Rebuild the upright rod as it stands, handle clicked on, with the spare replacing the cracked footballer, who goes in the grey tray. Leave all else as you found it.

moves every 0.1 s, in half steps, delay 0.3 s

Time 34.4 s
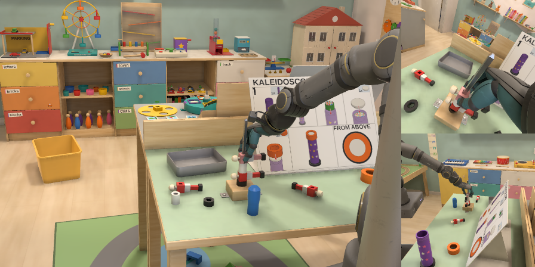C520 R528610511466594494482500598017t513523605i518552606m504554605e582531429

R497460503
R497424503
R499394502
R499378502
R497370503
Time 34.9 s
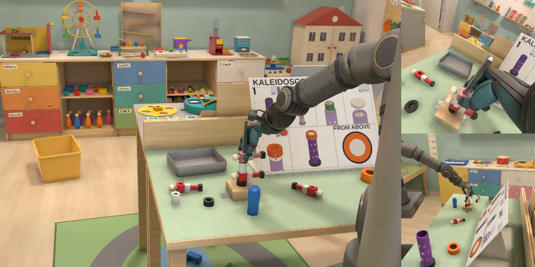C520 R528607511466594494482500598016t512524604i518551606m503554605e582530426

R497372503
R497382503
R497408503t504517495
R499440504
R499470504
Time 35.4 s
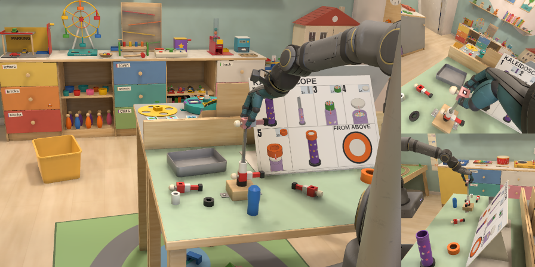C520 R528581511466594494482500598016t512524604i518551606m503554605e579526418

hold
hold
hold
hold
hold
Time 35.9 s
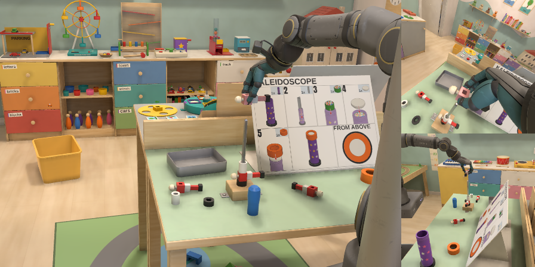C520 R528570511466594494482500598016t513524604i519551606m504553605e578525417

hold
R498502507
hold
hold
R497502505
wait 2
B501499499
B504493496
B511483490
B518471482
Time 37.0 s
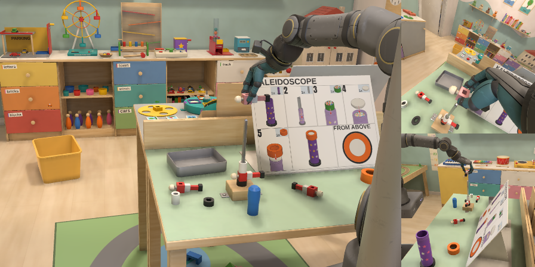C520 R528570511466594494482500598016t513524604i519551606m504553605e579526418

B525460476
B529451471
B533446468
B534444466
B533445467
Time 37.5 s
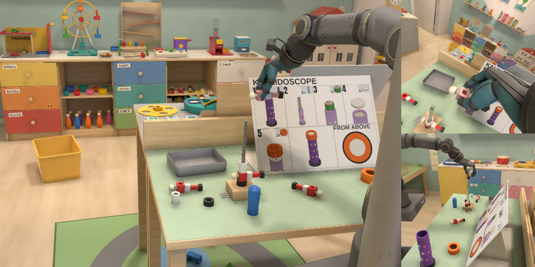C520 R544570527466594496488500599016t513524604i519551606m504553605e592526433

B531448469
B527455473
B522464478
B516475484
B509486491
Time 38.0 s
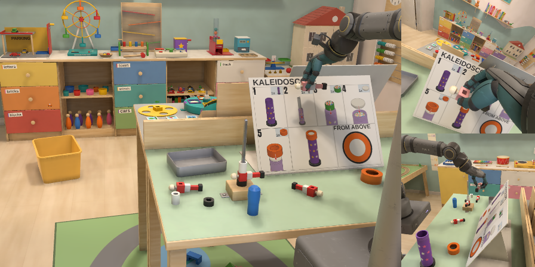C520 R581570556466594500499500600016t513524604i519551606m504553605e617526457

hold
hold
hold
hold
hold
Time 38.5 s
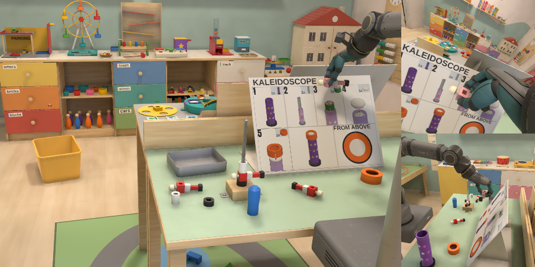C520 R594570565466594501503500600016t513524604i519551606m504553605e623525462

hold
R473506499500496500500
R444510489500492500500
R408516479500486500500
R384520473499482502500
R369524471499480502500
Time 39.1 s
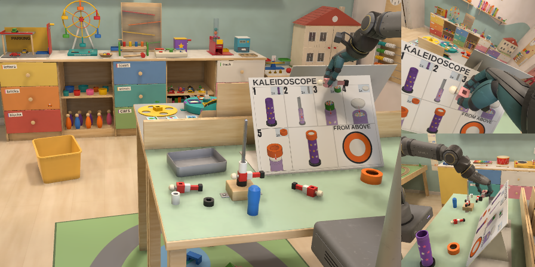C520 R592570564466594501502500600016t513524604i519551606m504553605e623525462

R363528470499478502500
R361532471499478502500
R361536473500478502500
R362542476499478502500
R363546480499478502500
